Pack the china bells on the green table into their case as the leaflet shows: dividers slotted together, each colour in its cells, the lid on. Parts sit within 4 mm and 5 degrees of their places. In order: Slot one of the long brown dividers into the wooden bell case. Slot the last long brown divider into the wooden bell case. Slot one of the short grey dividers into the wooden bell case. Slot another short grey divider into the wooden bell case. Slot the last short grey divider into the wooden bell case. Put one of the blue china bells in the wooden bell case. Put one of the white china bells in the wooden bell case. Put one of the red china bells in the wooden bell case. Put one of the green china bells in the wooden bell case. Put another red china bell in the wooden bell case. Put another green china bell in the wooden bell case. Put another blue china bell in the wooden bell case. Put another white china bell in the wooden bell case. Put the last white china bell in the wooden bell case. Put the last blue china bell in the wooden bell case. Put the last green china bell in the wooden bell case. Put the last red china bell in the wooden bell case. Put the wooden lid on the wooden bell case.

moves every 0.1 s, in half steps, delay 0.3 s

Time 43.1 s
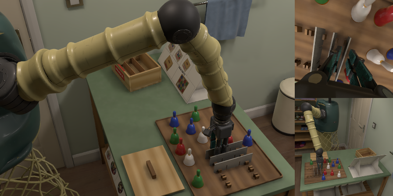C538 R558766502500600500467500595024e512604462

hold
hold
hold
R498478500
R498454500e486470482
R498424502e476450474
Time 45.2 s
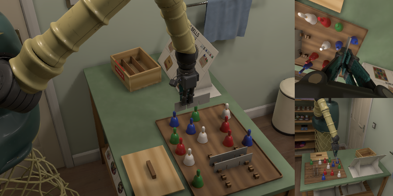C538 R527736546503600501463500593002e492576491

R437498591502496500500
R437498591
R437500589502496498500e461504567
R437500589
R437500589502498500500
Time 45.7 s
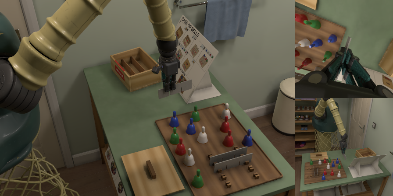C538 R511736570504600501461500592002e483575513

R437498589502498500500
R438498586502496498500
R439498588
R437500591502496500500e461516555
R437500589e464518551
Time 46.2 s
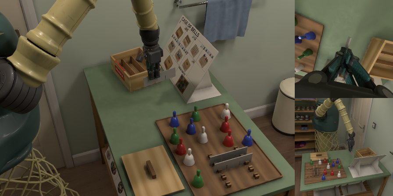C538 R494736594505600502459500591002e471577531

R438500586502498498500e460518551
R438498586502498498500e455518550
R437498589502496500500
R437500589502496500500
R439500588
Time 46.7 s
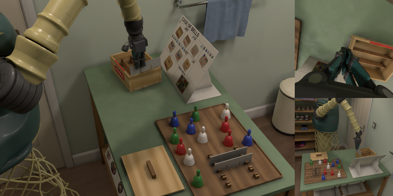C538 R477736618507600503456501590002e459581547

R439500588502498498500
R437504589e470538543
R438510586502498500500e500550531
R452512573502498500500e519554521
R463512557e522550516
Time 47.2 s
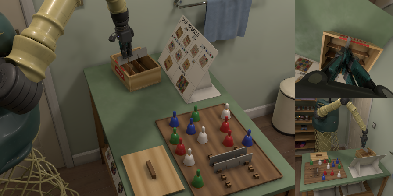C538 R461736642508600503454501589002e446588561

R475508536e512530510
R485504517e502514508
R493500508
hold
hold
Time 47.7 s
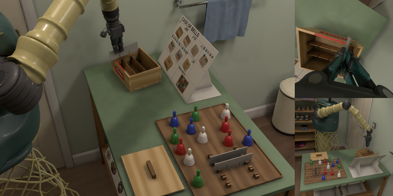C538 R450739658508600504453501588002e448600567

hold
R500500498
hold
R502502498
R502502498
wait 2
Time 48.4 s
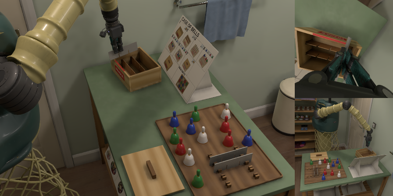C538 R449739658508600504453500588002e447601567

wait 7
R512500508
R525502513
R534506515
R536506517
R525504511
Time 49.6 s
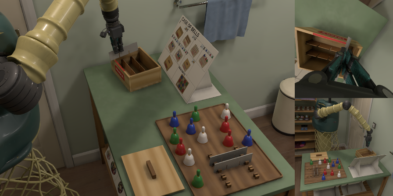C538 R450740659508600504453500588002e448601568

R514502507
R505508503
R500514500
R495514497
R491510496500500502500
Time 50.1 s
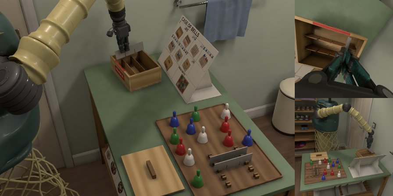C538 R458741662508600504453500588002e451606568

R495510497499500504500
R502514500496500509500
R502524502494500511500
R502532502494500511500e531548500
R502538502e519544504
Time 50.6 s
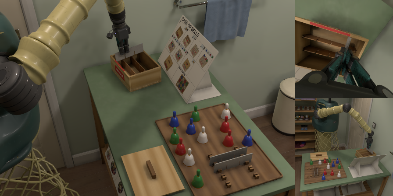C538 R457744662506600503453500588002e453610568

R502540502e509536506
R500540502
R500544500
R502544500
R500542498
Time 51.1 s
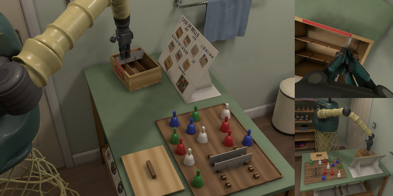C538 R458753662500600500453500588002e458619569

R498532498
R498520500
R500508500
hold
hold
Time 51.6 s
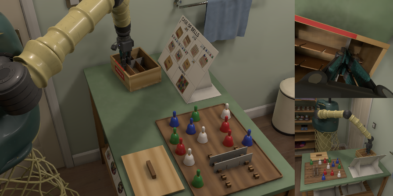C538 R458764662500600500453500588002e457628572

R500504500500500500518
hold
hold
hold
hold
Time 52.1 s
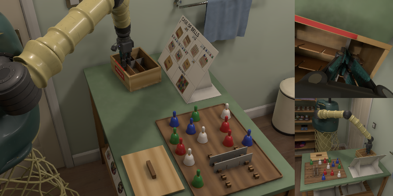C538 R458765662500600500453500588012e457628572

hold
hold
R500480500
R500454500
R500424500e503448485
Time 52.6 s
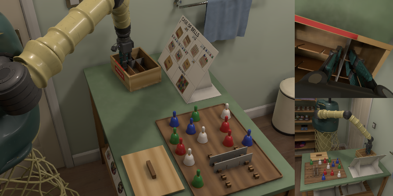C538 R458765662500600500453500588024e457628572

R500410498e506440478
R508414488498500500500e509438474
R515434474e512444471
R532456448e526446460
R547474423500502500500e540446447
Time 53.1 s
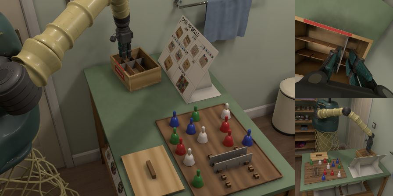C538 R459746661500600500453500588024e458614567

R558486408500504500500e547450441
R558494404e547458441
R558498404498502500500
R556500407498504500500
R558500406
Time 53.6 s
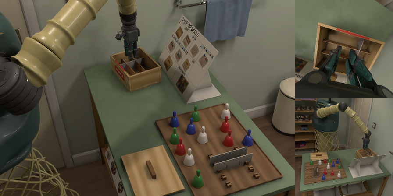C538 R469740644501600501454500589024e465602557

R558498406498502500500e544474436
R558500406498502500500
R556500407500504500500
R556500407
R556500407498502500500e539484433
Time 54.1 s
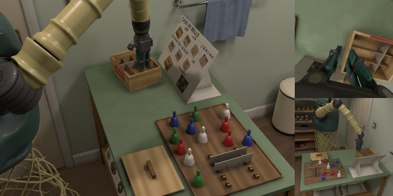C538 R486740616500600500457500590024e478591537

R558498406498502500500e539488431
R558500406498502500500e535486431
R556500408498504500500e531488432
R556498407e530488430
R556500405e528490429
